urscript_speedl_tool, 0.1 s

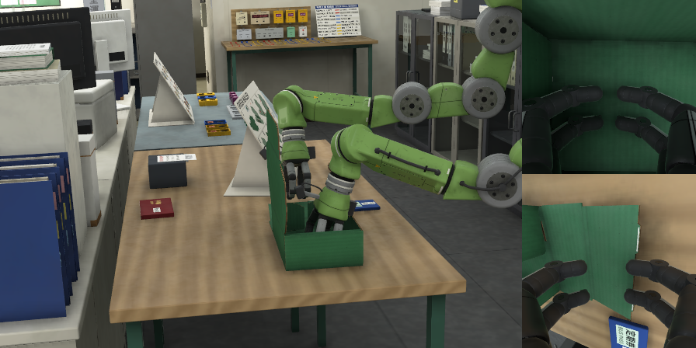R 75 566 1854, 3 93 -38, -9 38 92, 38, tips 19 -29 131, 18 25 130, -18 24 130, -18 -30 131. L 98 598 1553, -34 94 -3, -9 0 100, 13, tips 19 15 131, 18 -14 130, -18 -13 130, -18 15 130. Base. Camera 605, -1 26 97, 100 4 0

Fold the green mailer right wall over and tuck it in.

speedl(in_tool([-0.005, 0.005, 0.060, 0.00, 0.00, 0.00]), a=5) # right
rq_move(169) # right
set_thumb([0.000, 0.000, 0.000]) # right
set_index([0.000, 0.000, 0.000]) # right
set_middle([0.000, 0.000, 0.000]) # right
set_ring([0.000, 0.000, 0.000]) # right
speedl(in_tool([0.000, 0.000, 0.000, 0.00, 0.00, 0.00]), a=5) # left
rq_move(228) # left
set_thumb([0.000, 0.000, 0.000]) # left
set_index([0.000, 0.000, 0.000]) # left
set_middle([0.000, -0.015, 0.000]) # left
set_ring([0.000, 0.000, 0.000]) # left
set_base([0.000, 0.000, 0.00])
